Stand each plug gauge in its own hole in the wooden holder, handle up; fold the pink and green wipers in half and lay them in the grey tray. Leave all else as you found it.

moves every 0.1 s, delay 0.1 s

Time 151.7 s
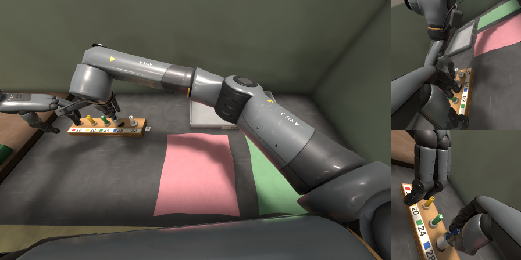C552 R418596344495600507444491582006t517535623i524557625m506558625r487552621e524553313 L392586323507600505418509444047t517485624i526422625m506422625r485422621e380587236

R502501503
R503502506
R503502505
hold
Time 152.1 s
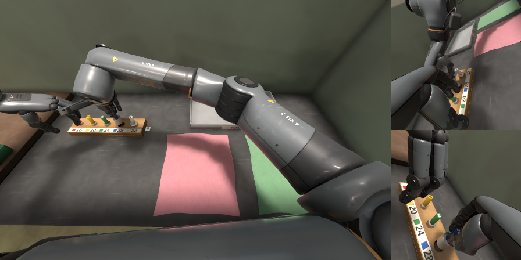C552 R419596346495600508444491582006t517535623i524557625m506558625r487552621e525553314 L392586323507600505418509444047t517485624i526422625m506422625r485422621e380587236

R500499500
hold
hold
R500502499
R500504498
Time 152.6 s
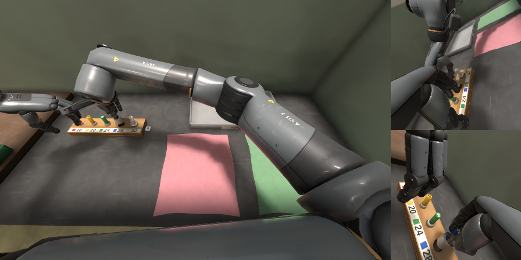C552 R419596346495600508444491582006t517535623i524557625m506558625r487552621e525553314 L392586323507600505418509444047t517485624i526422625m506422625r485422621e380587236

R501505498
R501505499
R500506501
R500506502
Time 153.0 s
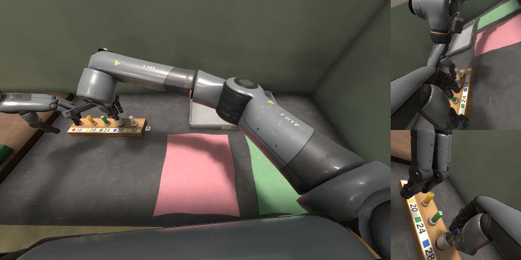C552 R419599346495600508444491582006t517535623i524557625m506558625r487552621e525554314 L392586323507600505418509444047t517485624i526422625m506422625r485422621e380587236

R501507501
R501509500
R500510500
R500510500
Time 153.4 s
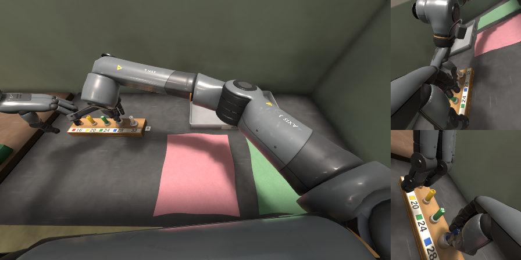C552 R419602346495600508444491582006t517535623i524557625m506558625r487552621e525556314 L392586323507600505418509444047t517485624i526422625m506422625r485422621e380587236

R500506500
hold
hold
hold
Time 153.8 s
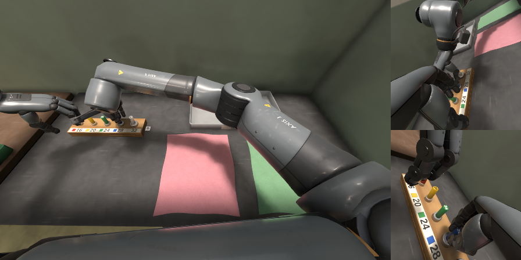C552 R419605346495600508444491582006t517535623i524556625m506558625r487552621e525557314 L392586323507600505418509444047t517485624i526422625m506422625r485422621e379587236

R501502501t501507498i500496499m500497499
Rt500501500i500501500m500500501
Rt500499500m500501500r500501500
Rt500498500i500502500m500502500r500502500
R500501501t500498500i500502500m500502499r500503500
Rt500498500i500503500m500503500r500504500
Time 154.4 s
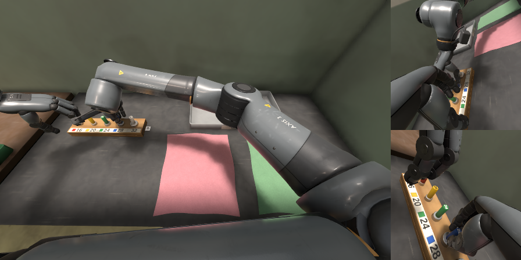C552 R419605346495600508444491582010t517533623i525559625m506560625r487553621e525557313 L392586323507600505418509444047t517485624i526422625m506422625r485422621e380587236

Rt500497500m500503500
hold
Rt500499500i500503500r500503500
Rt500501500r499508500
Rt500501500r499507500
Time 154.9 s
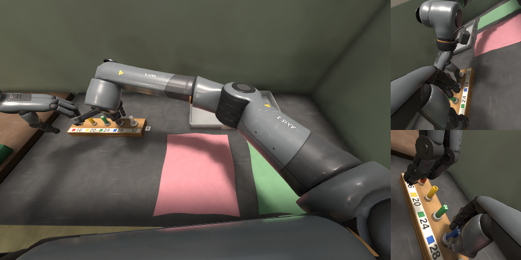C552 R419605346495600508444491582016t517530623i525561625m506563625r487556621e525557313 L392586323507600505418509444047t517485624i526422625m506422625r485422621e380587236

hold
hold
R500499500 L500498500
R500494500i500499500e500497500 L500494500e499495501
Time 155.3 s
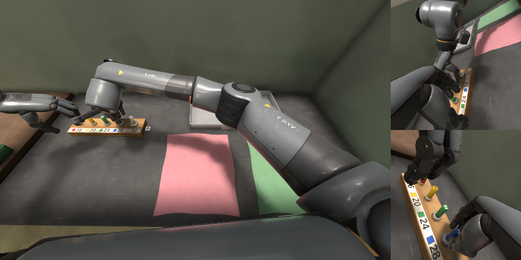C552 R419605346495600508444491582016t517531623i525563625m506563625r486563621e525557313 L392586323507600505418509444047t517485624i526422625m506422625r485422621e379587236

R501488500e500491500 L500488500e500489501
R501482499e500483500 L500482500e500482500
R500477499e500478500 L501477499e500478501
R500474500e500476500 L501474499e499477502
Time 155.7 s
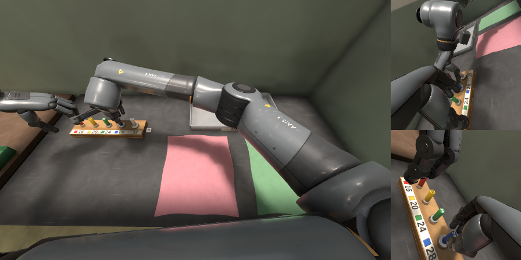C552 R419604346495600508444491582016t517531623i525563625m506563625r486563621e525557313 L392585323507600505418509444047t517485624i526422625m506422625r485422621e379586236

R500476500e500478500 L500476500e499478501
R500480500e500480500 L500480500e500479500
R500479500e500479500 L500479500e500479500
R501478500e500479500 L500478500e500479501
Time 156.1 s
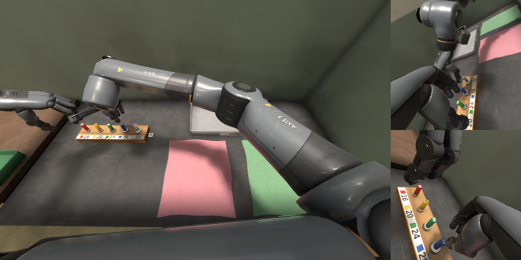C552 R419603346495600508444491582016t517531623i525563625m506563625r486563621e525556313 L392584323507600505418509444047t517485624i526422625m506422625r485422621e379586237

R501479500e500479500 L500479500e500479501
R500480500e500479500 L500480500e500479500
R500480500e500480500 L500480500e500480500
R500480500e500481500 L500481500e500480500
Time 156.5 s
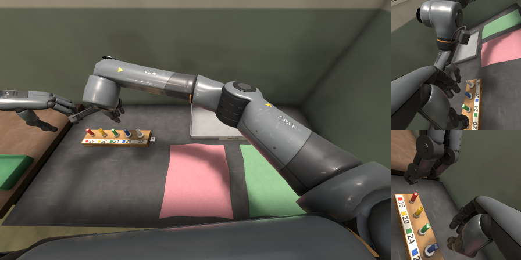C552 R419603347495600508444491582016t517531623i525563625m506563625r486563621e525555313 L392584323507600505418509444047t517485624i526422625m506422625r485422621e379585237

R500480500e500480500 L500480500e500480500
R500480500e500479500 L501479499e500480500
R500480500e500480500 L501480499e500480500
R501481500e500481500 L500482500e500481500
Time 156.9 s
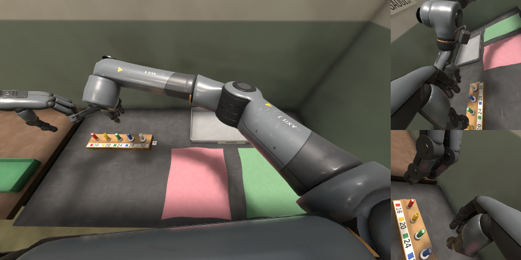C552 R419603346495600508444491582016t517531623i525563625m506563625r486563621e525556313 L392583323507600505418509444047t517485624i526422625m506422625r485422621e379586237

R500484499e500483500 L500484500e501482499
R500490500e500487499 L500489500e501485498
R500496500e501493500
hold
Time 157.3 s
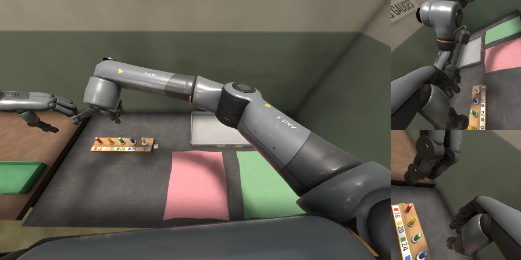C552 R419605346495600508444491582016t517531623i525563625m506563625r486563621e525557313 L392585323507600505418509444047t517485624i526422625m506422625r485422621e379586236

hold
hold
hold
B499500500
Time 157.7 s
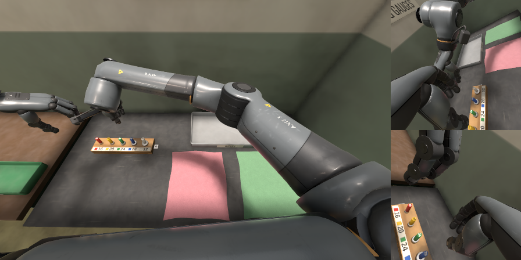C552 R419605346495600508444491582016t517531623i525563625m506563625r486563621e525557313 L392585323507600505418509444047t517485624i526422625m506422625r485422621e379586236

B491500494
B476500482
R501498497500500500500 B461501470
R503496494 L503496494 B452502462
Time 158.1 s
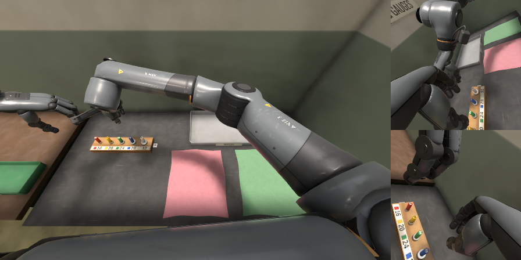C552 R419605346496600507444492582016t517531623i525563625m506563625r486563621e527556308 L392586322508600504418509444047t517485624i526422625m506422625r485422621e381586233

L504496495 B449502461
B452502465
B462501473
L497502503 B478501485
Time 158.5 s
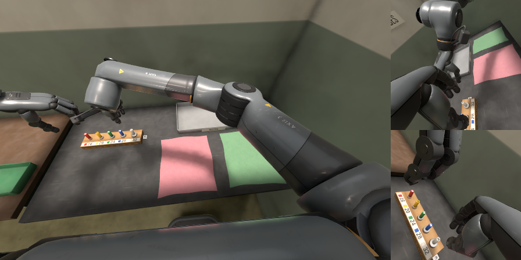C552 R419604347495600508444491582016t517531623i525563625m506563625r486563621e524557315 L392584324507600506418509444047t517485624i526422625m506422625r485422621e378586237

R497502503 L497502503
hold
hold
hold
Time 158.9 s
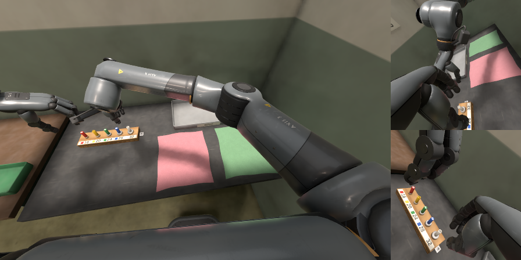C552 R419604346495600507444491582016t517531623i525563625m506563625r486563621e525557314 L392585323507600505418509444047t517485624i526422625m506422625r485422621e379586236

R501498497
hold
hold
hold
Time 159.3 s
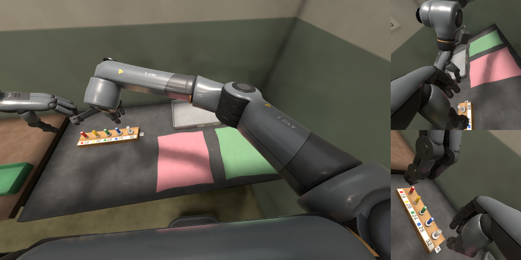C552 R419604346495600507444491582016t517531623i525563625m506563625r486563621e525557314 L392585323507600505418509444047t517485624i526422625m506422625r485422621e379586237

hold
hold
R512502499500501500500t500496500i500504500m500504500r500504500 L509502501500498500500
R524505499500502500500t500490500i501510500m500510500r499509500 L519506505500496500500
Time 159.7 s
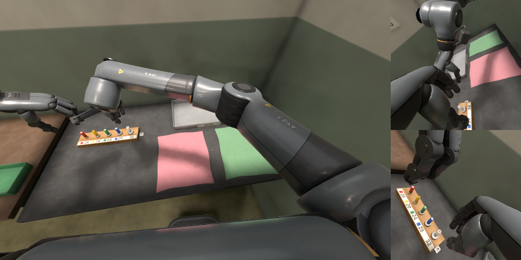C552 R420605346495600507444491582016t517531623i525563625m506563625r486563621e527557314 L392585323507600505418509444047t517485624i526422625m506422625r485422621e380587236

R535508499500503500500t500485500i501515500m500513500r499512500 L530511509500494500500
R543510499500503500500m500511500r499510500 L538514512500492500500
R548512499499504500500r499507500e544509507 L543516512500491500500
R551512498499504500500e546509504 L546517511500491500500
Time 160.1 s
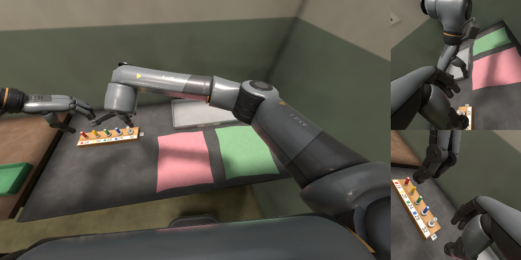C552 R433608346495600508447491585041t517518624i526576625m506575625r485575621e539558317 L404590327507600505423509437047t517485624i526422625m506422625r485422621e381589235

R552512498500504499500e547507501 L546517511500491500500
R552513499500504499500 L546517511501491500500
R552513499499504500500 L546518510501490500500
R552512499499505500500 L547518509500490500500
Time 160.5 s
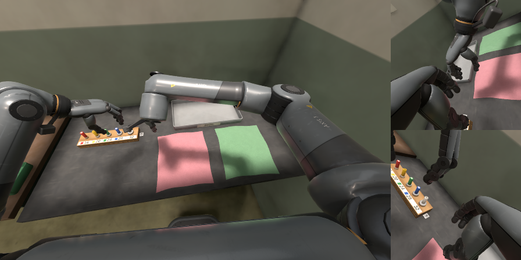C552 R456614345496600508453491588046t517515623i526578625m506578625r485578621e560562318 L424598332506600506432508427047t517485624i526422625m506422625r485422621e383592236

R552512499499505499500 L547517508500491500500
R552513499499504499500 L547517508501491500500
R552513498499504499500 L546518507501491500500e515516521
R552513498500504499500 L547518506500491500500
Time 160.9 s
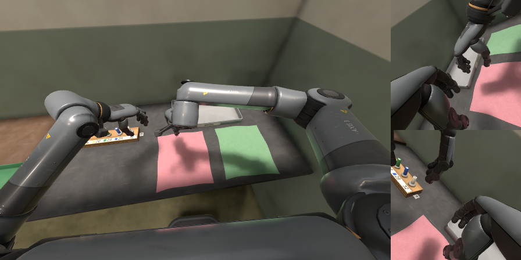C552 R479619345496600508459492591046t517515623i526578625m506578625r485578621e580561313 L444606336505600506444508418047t517485624i526422625m506422625r485422621e386596243

R552512499500504500500 L547517505500491500500
R552512499499504500500 L547517504500491500500
R551513499499505499500 L547518503500490500500
R551513499500505499500 L547518503501489500500
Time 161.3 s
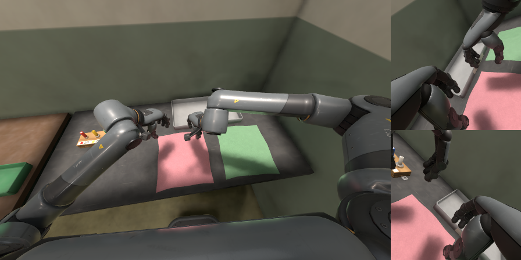C552 R505625344497600507466492594046t517515623i526578625m506578625r485578621e603557299 L468615338503600506458507410047t517485624i526422625m506422625r485422621e398605256

R551512499500504500500 L546518502501490500500
R552512499499504500500 L546517501500490500500
R552513499499504500500 L547517500500490500500
R552513499500504500500 L547518500500490500500
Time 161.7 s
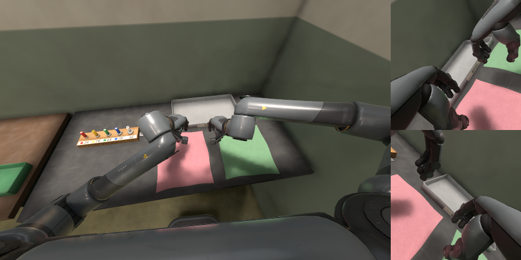C552 R528631343498600507472493596046t517515623i526578625m506578625r485578621e616550284 L488623339502600507473507404047t517485624i526422625m506422625r485422621e415612265

R551513498500505500500 L547518499500490500500
R551512498499505500500 L547518498500490500500
R551512499499504499500 L547517497500491500500e537499515
R551513499500504499500 L546518496500491500500e533494519
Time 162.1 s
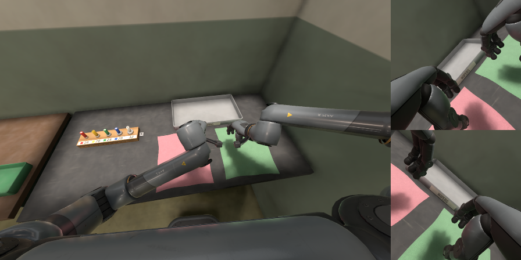C552 R551636342498600507479493597046t517515623i526578625m506578625r485578621e621543270 L509631338501600507488507401047t517485624i526422625m506422625r485422621e433614271

R552513500500505500500 L545518496500490500500e538495514
R551512500500505500500 L546518497500490500500e543497507
R546511499500504500500 L544516496500491500500e542495505
R540510499500503500500 L539514496500493499500e534489511
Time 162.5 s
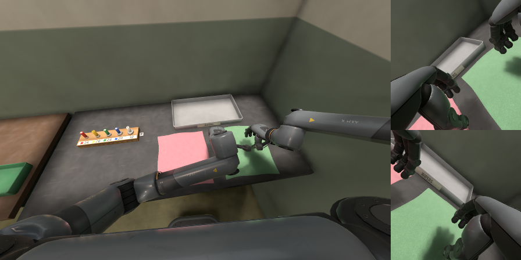C552 R572641341499600507485493599046t517515623i526578625m506578625r485578621e623539264 L527639337499600506501506400047t517485624i526422625m506422625r485422621e447613274

R533508499500503500500 L529511497500495499500e522485515
R524505500 L517508499500496500500e513487513
R512503500 L508504499e506493507
R503501500
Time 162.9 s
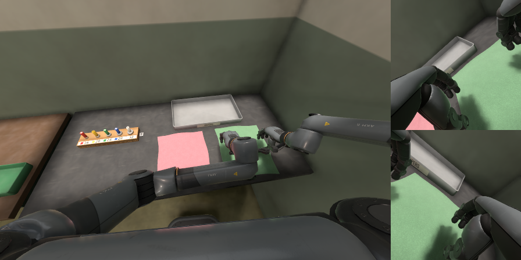C552 R586645341499600507488493599046t517515623i526578625m506578625r485578621e623537260 L540644336499600506511506401047t517485624i526422625m506422625r485422621e458607280

hold
L499499500
hold
R500500500
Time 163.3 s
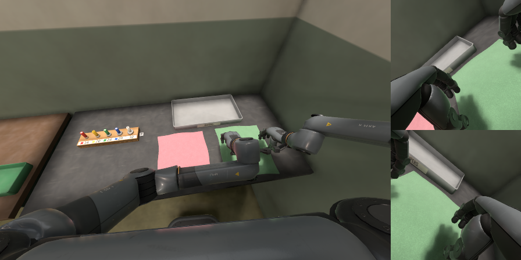C552 R587645341499600507488493599046t517515623i526578625m506578625r485578621e623537260 L541644336499600506511506401047t517485624i526422625m506422625r485422621e459607280

R502504500499501500500 L500505500
R504512500 L501513500e497496506
R506518500500500500500 L502519500e496493511
R507520501 L502521502e497493510
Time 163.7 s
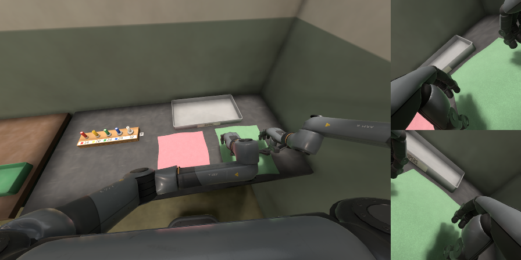C552 R588648341499600506489494599046t517515623i526578625m506578625r485578621e624538261 L541647336499600506511506401047t517485624i526422625m506422625r485422621e458606281

R506519500 L501519501e498494508
R504514500 L500514500e499495506
R501511500 L500511499e499496504
R500509500 L500510500e500496503
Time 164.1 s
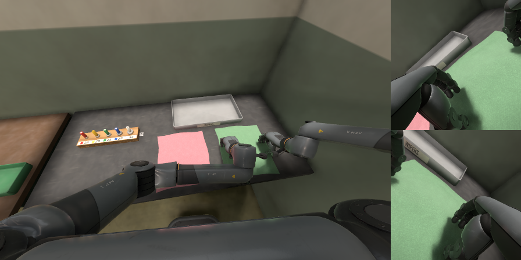C552 R591656341499600506489493599046t517515623i526578625m506578625r485578621e623543263 L542655336499600506511506401047t517485624i526422625m506422625r485422621e457603285

R500507500 L500507500e500498503
L500503500e499499501
R501504500
hold
